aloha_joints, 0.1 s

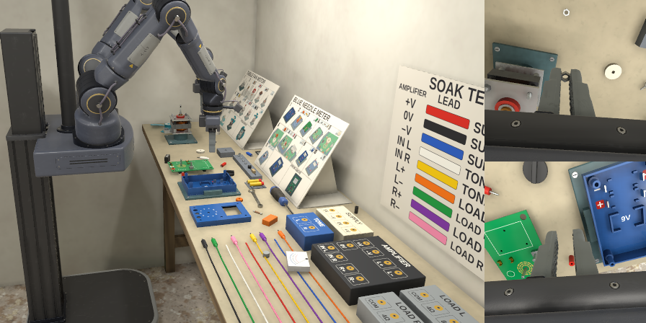R joints -4 40 6 110 -38 40 52, 433 -149 115, 0 0 -100, -21 -98 0, 16. L joints -1 37 -7 96 -22 48 17, 495 250 147, 0 0 -100, 11 -99 0, 9. Torso joints 575. Base. Camera 44 -1730 646, 28 90 -34, 96 -29 3
[-0.013, 0.649, -0.115, 1.667, -0.384, 0.837, 0.292, 0.08, -0.065, 0.690, 0.102, 1.915, -0.667, 0.706, 0.908, 0.15, 0.575, 0.000, 0.000, 0.000]

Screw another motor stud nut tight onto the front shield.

[-0.023, 0.634, -0.131, 1.679, -0.372, 0.838, 0.341, 0.00, -0.065, 0.690, 0.102, 1.915, -0.667, 0.706, 0.908, 0.15, 0.575, 0.000, 0.000, 0.000]
